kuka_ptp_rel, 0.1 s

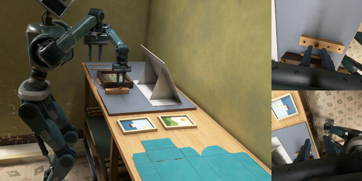R joints 140 75 -100 121 -56 115 -45, 290 -319 1187, 0 1 -100, -99 -14 0, 35. L joints 97 6 -103 82 -81 79 -6, 458 -37 956, 0 -1 -100, -98 -18 0, 25. Torso joints 407. Base. Camera 277 -1673 1590, 16 91 -38, 99 -13 8

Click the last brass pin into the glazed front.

L: PTP_REL {A1 -0.38, A2 -0.12, A3 -0.25, A4 -0.19, A5 -0.29, A6 -0.32, A7 -0.05}
